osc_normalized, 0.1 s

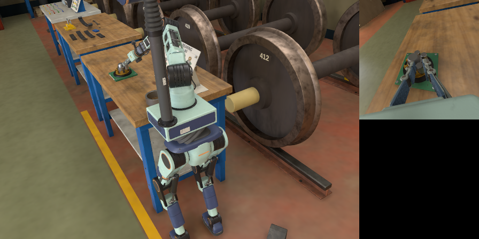R 862 -3 947, 77 29 -57, 35 -94 -1, 23. Base. Camera -1102 557 1730, 76 -36 -55, -48 -87 -9

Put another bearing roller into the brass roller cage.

[0.002, 0.002, -0.014, 0.000, 0.000, 0.000, 0.99, 0.000, 0.000, 0.000]
